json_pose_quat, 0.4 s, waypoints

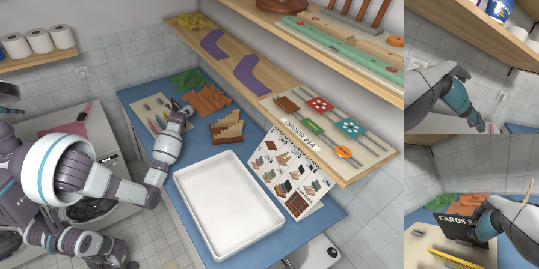R 801 -351 105, 49 45 -74, 74 -66 8, 0, tips 21 50 153, 31 71 155, 4 68 154. L 501 545 291, 83 -42 -37, -54 -75 -37, 119, tips 21 14 152, 30 -130 154, 6 -130 154. Base. Camera -379 -734 1201, 67 14 -72, 20 -98 0
{"right": {"position": [0.801, -0.351, 0.105], "rotation": [0.110, -0.846, -0.396, -0.340], "gripper": 0.000, "thumb": [0.021, 0.050, 0.153], "index": [0.031, 0.071, 0.155], "middle": [0.004, 0.068, 0.154]}, "left": {"position": [0.501, 0.545, 0.291], "rotation": [0.015, 0.750, -0.351, 0.560], "gripper": 0.119, "thumb": [0.021, 0.014, 0.152], "index": [0.030, -0.130, 0.154], "middle": [0.006, -0.130, 0.154]}, "base": [0.000, 0.000, 0.000]}

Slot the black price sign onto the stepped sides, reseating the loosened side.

{"right": {"position": [0.800, -0.350, 0.141], "rotation": [0.109, -0.846, -0.396, -0.341], "thumb": [0.027, 0.080, 0.139], "index": [0.030, 0.058, 0.150], "middle": [0.007, 0.052, 0.144]}, "left": {"thumb": [0.021, 0.013, 0.152]}}
